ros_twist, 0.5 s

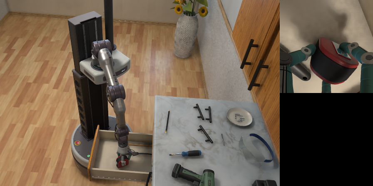R 460 -148 38, 20 -7 -98, -32 -95 1, 42, tips 0 -25 122, 26 15 123, -23 13 123. Camera 1175 -745 1461, -53 51 -68, 66 75 5

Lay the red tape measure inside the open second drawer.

twist: {linear: {x: 0.001, y: 0.000, z: -0.002}, angular: {x: 0.00, y: 0.00, z: 0.00}}
gripper: {position: 0.049}
thumb: {thumb_x: 0.000, thumb_y: -0.032, thumb_z: 0.008}
index: {index_x: 0.075, index_y: 0.024, index_z: 0.035}
middle: {middle_x: -0.074, middle_y: 0.025, middle_z: 0.035}
